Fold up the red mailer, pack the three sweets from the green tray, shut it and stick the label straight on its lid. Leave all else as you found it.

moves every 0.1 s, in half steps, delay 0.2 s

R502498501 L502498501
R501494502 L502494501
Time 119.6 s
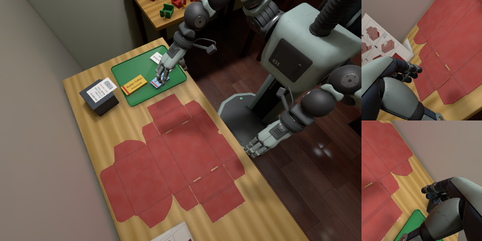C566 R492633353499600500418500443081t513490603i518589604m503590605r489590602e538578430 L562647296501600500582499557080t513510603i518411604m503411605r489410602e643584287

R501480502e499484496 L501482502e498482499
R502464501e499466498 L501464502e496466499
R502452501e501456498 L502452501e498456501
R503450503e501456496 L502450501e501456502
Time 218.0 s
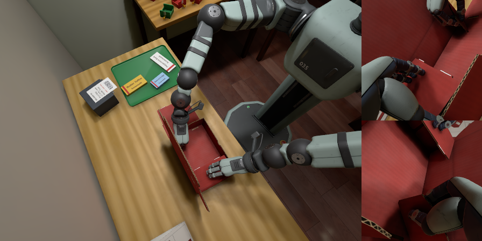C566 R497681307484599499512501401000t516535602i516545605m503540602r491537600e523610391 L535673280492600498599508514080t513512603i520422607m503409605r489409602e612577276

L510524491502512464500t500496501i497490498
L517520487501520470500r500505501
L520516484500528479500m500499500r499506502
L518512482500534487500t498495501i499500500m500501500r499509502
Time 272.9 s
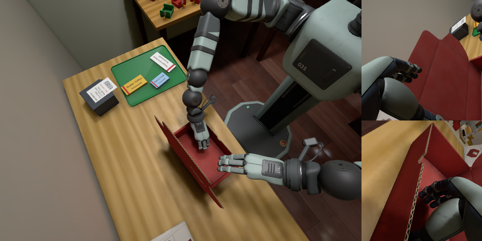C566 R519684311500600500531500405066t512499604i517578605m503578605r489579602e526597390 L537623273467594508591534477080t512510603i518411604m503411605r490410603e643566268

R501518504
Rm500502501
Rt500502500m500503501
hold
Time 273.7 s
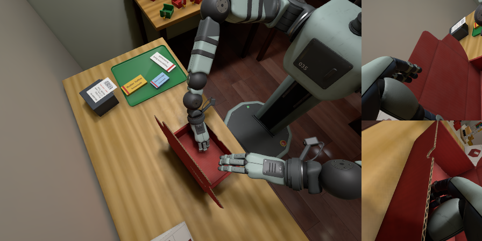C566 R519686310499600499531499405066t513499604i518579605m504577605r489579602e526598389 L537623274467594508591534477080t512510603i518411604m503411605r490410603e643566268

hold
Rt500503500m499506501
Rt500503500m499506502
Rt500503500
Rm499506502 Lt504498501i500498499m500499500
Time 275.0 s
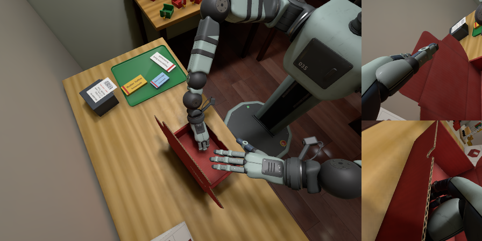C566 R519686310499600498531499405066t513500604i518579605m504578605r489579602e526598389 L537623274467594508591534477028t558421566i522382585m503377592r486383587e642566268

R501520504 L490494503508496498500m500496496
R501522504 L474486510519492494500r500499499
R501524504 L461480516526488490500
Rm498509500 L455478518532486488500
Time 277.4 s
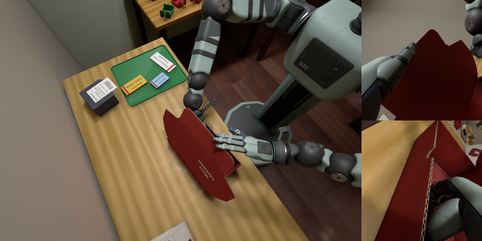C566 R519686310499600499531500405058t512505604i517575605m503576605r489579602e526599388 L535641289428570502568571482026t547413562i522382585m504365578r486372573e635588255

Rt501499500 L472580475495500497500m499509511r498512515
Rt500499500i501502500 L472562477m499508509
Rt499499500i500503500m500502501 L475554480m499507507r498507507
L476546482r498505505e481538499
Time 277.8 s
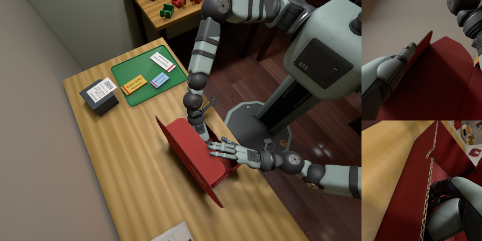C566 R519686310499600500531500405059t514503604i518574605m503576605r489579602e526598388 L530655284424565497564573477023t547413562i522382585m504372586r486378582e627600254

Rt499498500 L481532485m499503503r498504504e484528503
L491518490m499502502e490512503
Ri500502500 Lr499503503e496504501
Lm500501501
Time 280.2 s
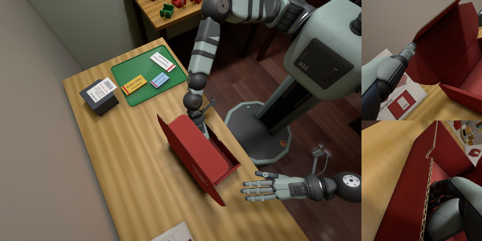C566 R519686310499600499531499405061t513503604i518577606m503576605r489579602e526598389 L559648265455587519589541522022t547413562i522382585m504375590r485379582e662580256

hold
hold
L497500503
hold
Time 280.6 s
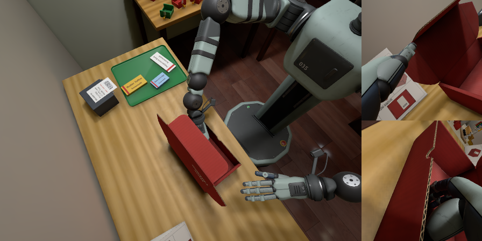C566 R519686310499600499531499405061t513503604i518577606m503576605r489579602e526598389 L559648266455588519589541522022t547413562i522382584m504374589r485379582e662580256

Lm500501500
Lm500497497
hold
Lm500496496
Lt509507504i500501502m500501500
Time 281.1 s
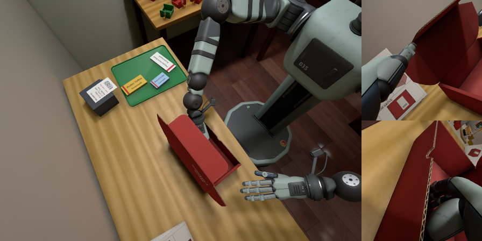C566 R519686310499600499531499405061t513503604i518577606m503576605r489579602e526598389 L558648266455588519589541522022t547413562i522382584m504374590r485379582e662580256

Lt519528517i498511510m500510509r501504505
Lt512553532i497520515m500522514r502514513
Lt484573538i496522515m500532515r503520515
Lt451575527i498516510m500526510r503521513
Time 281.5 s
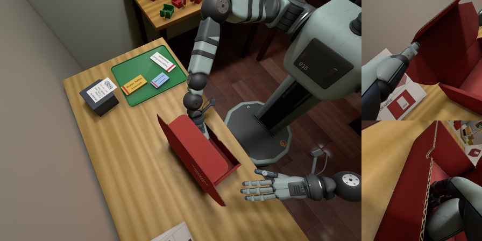C566 R519686310499600499531499405061t513503604i518577606m503576605r489579602e526598389 L558648266455588519589541521031t560426571i521387590m504378592r486381584e662580256

Lt453551512i499512506m500516504r502515508
Lt469528500m500508501r501512505
Lt489511497r501508503
L498500499502500499500t495500500i500507502m500504500r501507502
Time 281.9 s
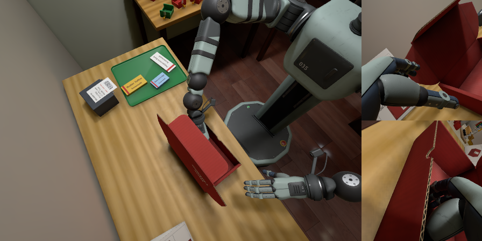C566 R519686310499600499531499405061t513503604i518577606m503576605r489579602e526598389 L558648266455588519589541521080t521504605i518408603m504407605r489404600e662580256

R501526510 L490504488514496498500t497494500i500509501m500506500r500507501
R501528510 L481508479525490494500t498490501i500511501m500508500r500509500
L475512474531486493500t499489500i500511500m500510500r500510500
L475512472534486494500t500489500i500510500m500511500r500511500
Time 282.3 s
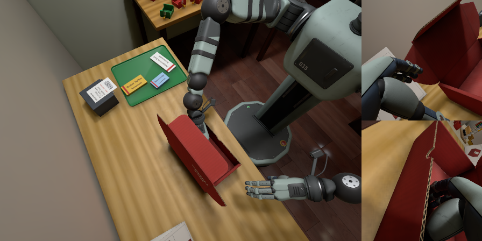C566 R519686310499600499531499405061t513503604i518577606m503576605r489579602e526598388 L557648264456587524589538526076t513505605i518418605m504414605r489413602e660581255

L477512471534486494500t500496500i500505500m500511500r500511500
L477510471532486495500t500496500i500504500m500505500r500505500
L477510473531486493500t499500500i500501500m499500500r500504500
L475510474534488494500t500491500i500505500m499500500
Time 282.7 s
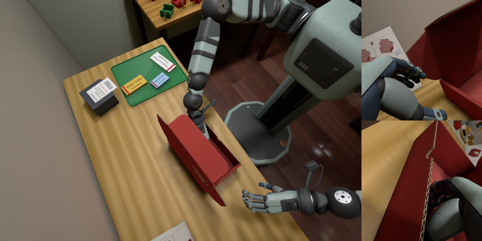C566 R519686310499600499531499405061t513502604i518577606m503576605r489579602e526598388 L552650259457581540587524543055t513495605i518428605m504427605r490427602e655584254

L472512471534488494500t500500499i500501500m500502500
L467516466529486493500t500497500i500502500m500502500
L449518463522490496500t500502500i500498500m500502500
L434522468514494498500
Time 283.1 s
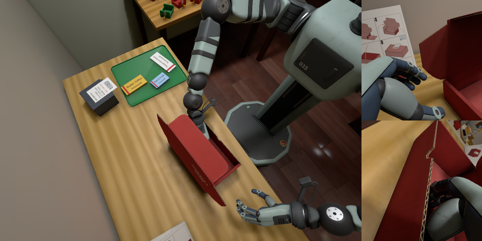C566 R519686310499600499531499405061t513502604i518577606m503576605r489579602e526598388 L548652254457573554583509554048t513490605i518431605m503427605r490429602e651587252

L435520499
L450514534502496499500
L486510550500492500500
L519512555500484500500e522490497
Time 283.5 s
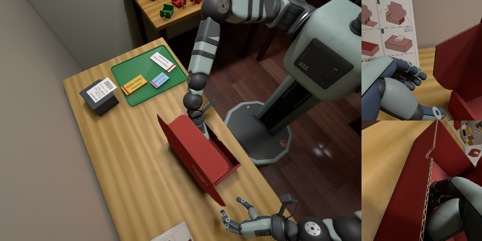C566 R519686310499600499531499405061t514502604i518576606m503575605r489579602e526598389 L534657250456567560581500559050t513492605i518429605m503429605r490429602e636593253

R501528510 L536512556500476500500e532486497
L533514561500472500500i500502500
L515510564500470500500
L497504566500468500500i500505500m501502500
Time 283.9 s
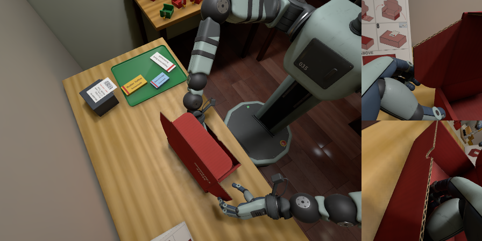C566 R519686310499600499531499405061t513502604i518576606m503575605r489579602e526598389 L538659261448567553571500570052t513492605i518426605m503428605r490429602e641590253

L480498565500466500500i500506500m501501500
L467494562499464498500i500506500
L454492556500464500500i500506500
L443492546500466500500i500506500
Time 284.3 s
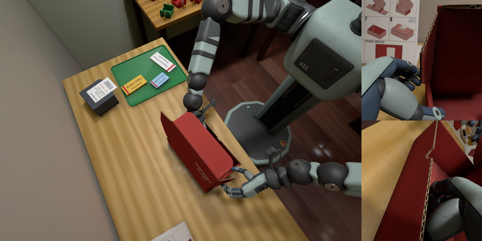C566 R519686310499600499531499405061t513502604i518576606m503575605r489579602e526598389 L537660273436567538551500586051t513492605i517427605m504429605r490429602e629584259

L435494532500466500500i501506500
L431494521500466500500
L440496508501472502500
L454498499501480502500
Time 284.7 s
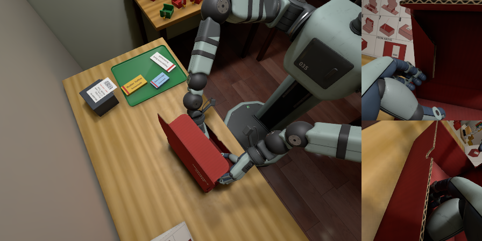C566 R519686310499600499531499405061t513502604i518576606m503575605r489579602e526598388 L525658280429567520527500596048t513492605i517432605m504429605r490429602e609583275

L474500495500490500500i501499501
L493500498i501498501
L517502501500504500500i501496501
L539504499500510500500
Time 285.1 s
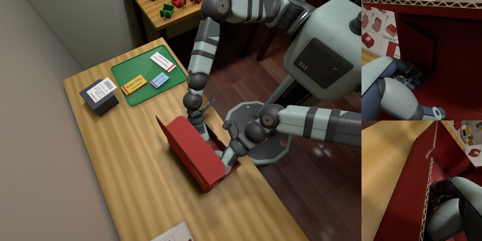C566 R519686310499600499531499405061t514503604i518577606m503576605r489579602e526598388 L517658280426567511515500599047t513492605i518434605m504429605r490429602e603585280

L560506492500514500500i500495500
L573506486500520500500
L577510477499524498500i500497499
L570510470499526498500
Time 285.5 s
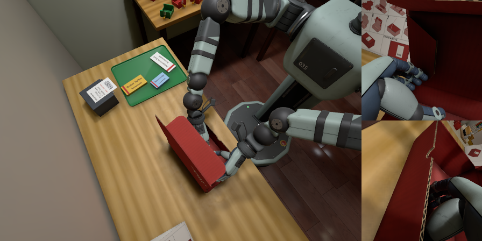C566 R519686310499600499531499405061t514503604i518577606m503576605r489579602e526598388 L527659280427567517523501597049t513492605i518430606m504429605r490429602e613582272

L555508475500524500500i499500500
L537506485500520500500
L517504493500512500500
Li500501500e516510489
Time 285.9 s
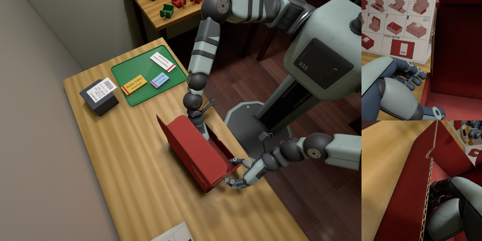C566 R519686310499600499531499405061t513502604i518577606m503576605r489579602e526598388 L541660275432567529540501592050t513492605i518428605m504429605r490429602e631583259

hold
hold
hold
hold
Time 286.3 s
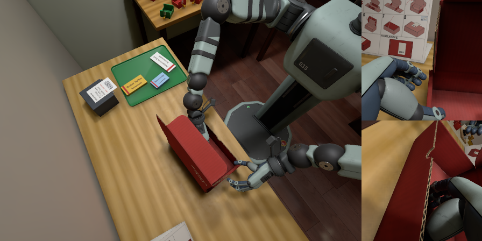C566 R519686310499600499531499405061t513502604i518577606m503576605r489579602e526598388 L543660274433567532543500590050t513492605i517429606m504429605r490429602e633584258

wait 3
R501504510t500512501i500491500m500496501r501492500 L507502510494508487500t500497500i500503500m499503500r500503500
R501476510t501526498i499483499m500492500e500488513 L513504521488516474500t500496500i500504500m499505500r500505500
R502438506t502539492i499475497m500486499 L511500530484520474500t500496500i500504500
R500408506t503536488i499479496m500485497 L508498533482522476500t500491499i500505500
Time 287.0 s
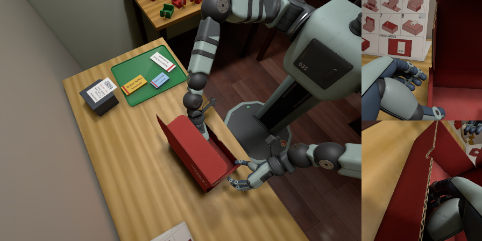C566 R518684310500600500531500405047t513512605i518569606m503573605r490573602e526597390 L544662276441574532548500588046t513490605i517432606m503432605r490431602e632581260

R494412514499506496500t499484501i501509500m500502500 L500500529482524476500t500499500i500501500
R493450512501508496500i501517502 L494500516489516484500
R495486506 Lt500502500i500499500
Lt500501500
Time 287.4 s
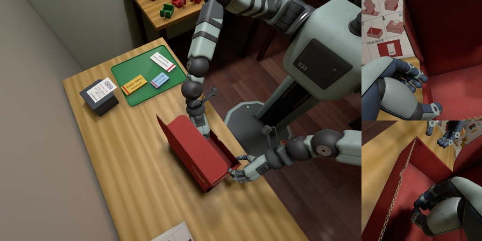C566 R517668313502600500528499404031t514522603i517564605m503567605r490571602e528588395 L545662281458586531561501579039t513486605i517434606m503434605r490434602e628575266

R502500499500500500500
hold
hold
R497486509499504498500 L500498508497504497500
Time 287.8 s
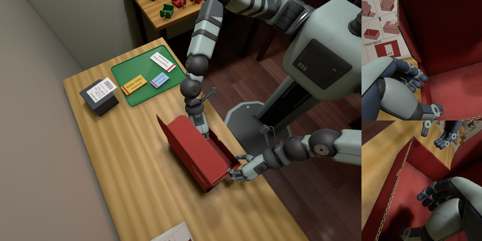C566 R517668312502600500528500404049t513509604i518571605m503570605r490571602e528588395 L544662281459586531561501579040t513487604i517434606m503434605r490434602e628575266

R490474516500510494500 L498500513491510492500
R477472528499520490500 L487500521485518486500
R464478540500528485500 L478502525482524482500
R458482546501532481500 L475504526482526480500
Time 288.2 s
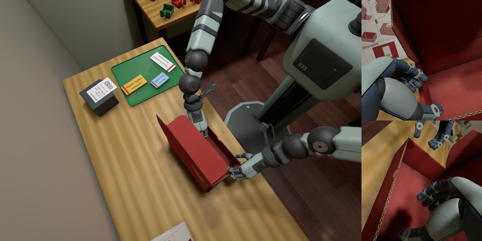C566 R515664315506600500520498402049t513508604i518571605m503570605r490571602e528587400 L543662283466590528567502574040t513487604i517434606m503434605r490434602e625574269

R457482544501532481500 L473508523482526480500
R459482544501532483500 L474510518480526483500
R461482543501532483500 L475512516479526485500
R463482538499532482500 L475514514479526485500
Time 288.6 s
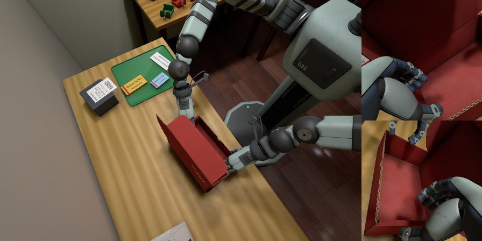C566 R506660325520598496495497400049t513508604i518571605m503570605r490571602e527588410 L538664288484597520581501559040t513487604i517434606m503434605r490434602e617572276

R464482534497532482500 L472518512477524486500
R466486527494532481500 L474532510478524488500
R468488520494530481500 L478548509480522489500
R471490513492530481500 L489564503488512493500
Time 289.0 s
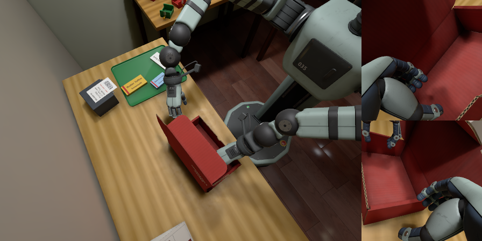C566 R498657332532594487471497404049t513508604i518571605m503570605r490571602e527590418 L532669290497600505591501542040t513487604i517434606m503434605r490434602e608575284

R473490508490530482500 L498568501
R476492503488528481500 L504556499
R478494503488528481500 L504540499
R479494500486528481500 L504532499
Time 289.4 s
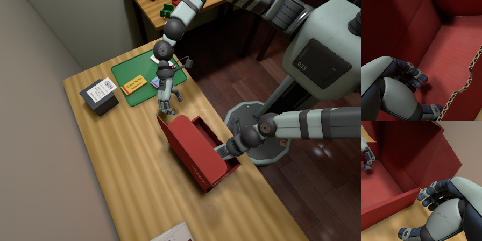C566 R491655334541587473450496413049t513508604i518571605m503570605r490571602e527595423 L530683291500600499593500537040t513487604i517434606m503434605r490434602e600583286

R479494500486528481500 L504526501
R479494498486530481500 L502516501
R478496496486530481500
R478498496488528481500 L504512499
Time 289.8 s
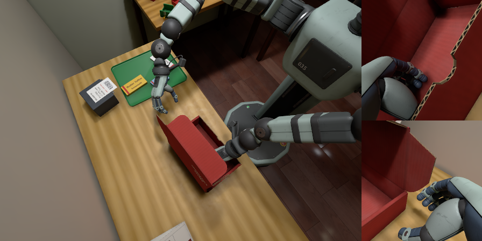C566 R487654334545578457434496425049t513508604i518571605m503570605r490571602e526598426 L530687291500600499593501537041t512488604i517434606m503434605r490434602e599586286

R478496496488526483500
R487496498493516490500 Lt502499500
R498498499497506497500
Lt502498500
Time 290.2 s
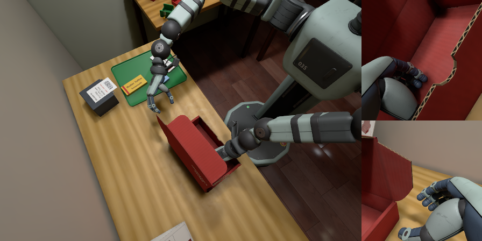C566 R482653333544567441420500440049t513508604i518571605m503570605r490571602e526603429 L530687291500600500593500537041t512488604i517434606m503434605r490434602e598586286

hold
R499500496 Lt502497501
R483508478 L506518500
R468516457 L506522498
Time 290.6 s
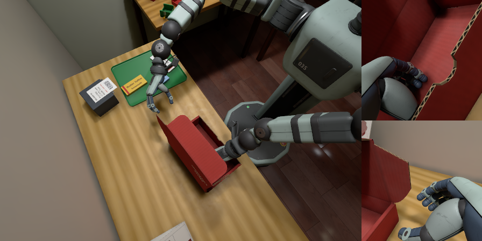C566 R481653333544567440420500441049t513508604i518571605m503570605r490571602e526603429 L530687291500600500593500537041t512488604i518434606m503434605r490434602e598586286

R481518443 L506524498t503497501
R507516439e491516457
R535514462500506500500
R553512490500514500500 Lt503495500
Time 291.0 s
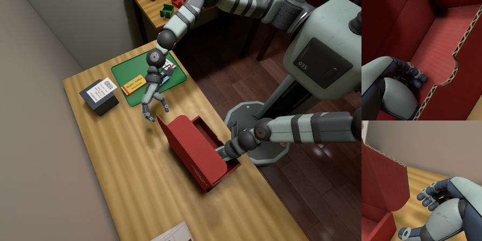C566 R478656322544567440420500440049t513508604i518571605m503570605r490571602e523606417 L530687291500600500593500537042t512489605i517434606m503434605r490434602e598587286

R562508513500522500500
R566512520500526500500 Lt502494500
R568510505500530500500i500498500 Li500501500
R564504485502534499500i500495500 Lt503494500
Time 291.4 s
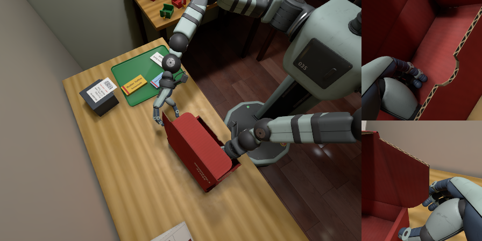C566 R490658323534567434412499453051t513508604i518574605m503570605r490571602e525606427 L530687291500600500593500537042t512489605i517434606m503434605r490434602e598587286

R558498464502536499500
R551496449502536499500i500494500
R542494439500536500500i501494500e489478414 Lt504493500i501502499
R532494432500536500500e493480393
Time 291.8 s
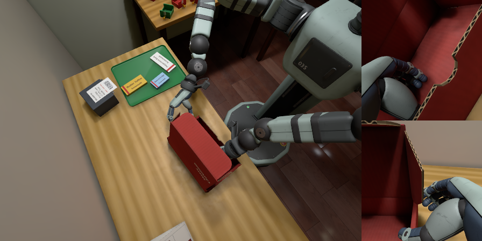C566 R501659317515567428402500479050t513508604i517572605m503570605r490571602e524602422 L530687291500600500593500537042t512488604i517433606m503434605r490434602e598587286

R515496426500534500500
R501496427500532500500 Li500499500
R491496436500528500500i501497501
R487498452500520500500i501499501 Lt503493500m501500500
